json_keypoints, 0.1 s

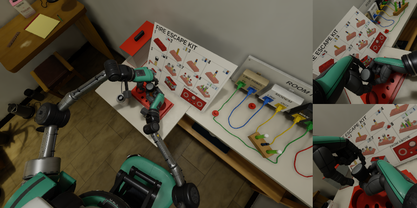R 635 122 88, 49 83 -28, 86 -51 1, 3, tips 19 34 122, 17 57 123, 6 47 61, -10 43 56, -22 42 51. L 627 112 137, 0 1 -100, -74 67 0, 32, tips 14 -15 124, 15 -81 126, 6 -43 69, -10 -41 61, -22 -40 55. Base. Camera 401 -132 754, 24 26 -94, 44 -89 -13
{"right": {"points": [575.8, 23.2, 121.1, 624.8, 128.0, 87.5, 644.5, 116.4, 87.8], "thumb": [19.0, 33.9, 122.3], "index": [16.9, 56.8, 123.1], "middle": [6.4, 46.6, 61.3], "ring": [-10.0, 43.2, 55.6], "little": [-21.8, 41.5, 50.6]}, "left": {"points": [626.3, 111.3, 256.7, 607.2, 129.8, 136.8, 645.9, 94.6, 136.6], "thumb": [14.5, -14.7, 123.9], "index": [15.1, -80.7, 125.5], "middle": [6.4, -43.4, 69.2], "ring": [-10.0, -41.3, 60.6], "little": [-21.6, -39.9, 55.1]}, "base": [0.0, 0.0, 0.000]}

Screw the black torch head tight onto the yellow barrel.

{"right": {"points": [575.4, 23.2, 121.7, 625.6, 127.4, 88.1, 642.9, 117.2, 88.3], "thumb": [20.0, 59.9, 110.3], "index": [19.7, 38.6, 114.2], "middle": [6.3, 45.5, 63.0], "ring": [-10.1, 43.5, 55.4], "little": [-21.1, 40.7, 51.2]}, "left": {"points": [626.0, 110.5, 257.3, 600.7, 119.3, 137.4, 650.8, 103.2, 137.2], "thumb": [14.6, -14.3, 123.9], "index": [15.1, -79.4, 125.5], "middle": [6.4, -43.9, 72.7], "ring": [-10.0, -42.3, 63.6], "little": [-21.6, -39.9, 57.1]}, "base": [0.0, -0.1, 0.000]}
